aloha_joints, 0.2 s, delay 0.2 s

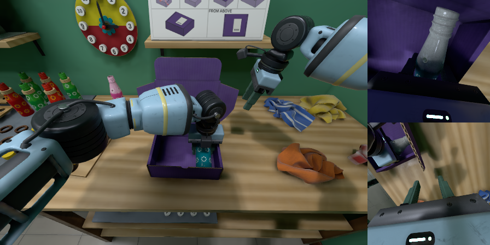R joints 130 37 -86 77 99 -89 -37, 621 -216 973, 9 18 -98, 98 -21 5, 46. L joints 118 -3 -97 67 -90 83 -111, 533 -70 808, -1 0 -100, -3 -100 0, 53. Torso joints 345. Base. Head 0 43. Camera 217 0 1251, 73 0 -68, 0 -100 0
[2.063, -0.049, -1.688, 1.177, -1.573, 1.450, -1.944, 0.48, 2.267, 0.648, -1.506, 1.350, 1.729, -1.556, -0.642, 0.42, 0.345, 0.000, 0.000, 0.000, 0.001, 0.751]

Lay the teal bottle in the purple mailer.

[2.049, -0.050, -1.697, 1.171, -1.585, 1.435, -1.945, 0.43, 2.267, 0.647, -1.506, 1.349, 1.729, -1.556, -0.642, 0.42, 0.345, 0.000, 0.000, 0.000, -0.002, 0.751]
